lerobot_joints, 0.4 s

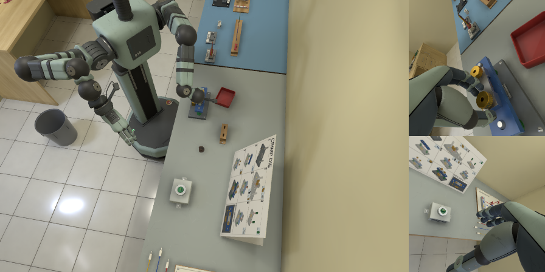R joints 164 57 43 105 71 -14 -47, 479 -345 386, 0 0 -100, 100 0 0, 81, tips 13 -10 103, 18 89 104, 3 90 105, -11 90 102. L joints 111 -19 32 72 71 -62 118, 425 83 101, 0 0 -100, 76 -65 0, 35, tips 12 -15 105, 20 -63 105, 6 -62 105, -9 -34 55. Torso joints 755. Base. Camera 1016 -447 1241, -33 31 -89, 70 71 -1
{"right_j1.pos": 163.5, "right_j2.pos": 57.0, "right_j3.pos": 43.4, "right_j4.pos": 105.3, "right_j5.pos": 70.8, "right_j6.pos": -14.3, "right_j7.pos": -47.2, "right_grip.pos": 100, "right_thumb_x.pos": 12.5, "right_thumb_y.pos": -10.3, "right_thumb_z.pos": 103.3, "right_index_x.pos": 17.8, "right_index_y.pos": 89.0, "right_index_z.pos": 104.3, "right_middle_x.pos": 3.3, "right_middle_y.pos": 89.6, "right_middle_z.pos": 105.3, "right_ring_x.pos": -10.5, "right_ring_y.pos": 89.9, "right_ring_z.pos": 102.2, "left_j1.pos": 110.9, "left_j2.pos": -18.7, "left_j3.pos": 32.3, "left_j4.pos": 72.4, "left_j5.pos": 70.5, "left_j6.pos": -62.5, "left_j7.pos": 117.6, "left_grip.pos": 43, "left_thumb_x.pos": 12.5, "left_thumb_y.pos": -15.3, "left_thumb_z.pos": 104.5, "left_index_x.pos": 19.6, "left_index_y.pos": -63.1, "left_index_z.pos": 105.4, "left_middle_x.pos": 5.6, "left_middle_y.pos": -62.3, "left_middle_z.pos": 104.9, "left_ring_x.pos": -8.8, "left_ring_y.pos": -34.0, "left_ring_z.pos": 55.0, "t1.pos": 755.1, "forward.pos": 0.0, "left.pos": 0.0, "turn_left.pos": 0.0}

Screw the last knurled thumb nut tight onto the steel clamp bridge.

{"right_j1.pos": 163.7, "right_j2.pos": 56.8, "right_j3.pos": 43.5, "right_j4.pos": 105.1, "right_j5.pos": 71.0, "right_j6.pos": -14.6, "right_j7.pos": -47.3, "right_grip.pos": 100, "right_thumb_x.pos": 12.5, "right_thumb_y.pos": -10.3, "right_thumb_z.pos": 103.3, "right_index_x.pos": 17.8, "right_index_y.pos": 89.0, "right_index_z.pos": 104.3, "right_middle_x.pos": 3.3, "right_middle_y.pos": 89.6, "right_middle_z.pos": 105.3, "right_ring_x.pos": -10.6, "right_ring_y.pos": 89.9, "right_ring_z.pos": 102.2, "left_j1.pos": 103.1, "left_j2.pos": 4.6, "left_j3.pos": 52.2, "left_j4.pos": 70.9, "left_j5.pos": 71.9, "left_j6.pos": -59.8, "left_j7.pos": 159.7, "left_grip.pos": 43, "left_thumb_x.pos": 12.6, "left_thumb_y.pos": -14.7, "left_thumb_z.pos": 104.5, "left_index_x.pos": 19.5, "left_index_y.pos": -63.0, "left_index_z.pos": 105.4, "left_middle_x.pos": 5.7, "left_middle_y.pos": -62.4, "left_middle_z.pos": 104.8, "left_ring_x.pos": -8.8, "left_ring_y.pos": -34.0, "left_ring_z.pos": 55.1, "t1.pos": 753.3, "forward.pos": 0.0, "left.pos": 0.0, "turn_left.pos": 0.0}
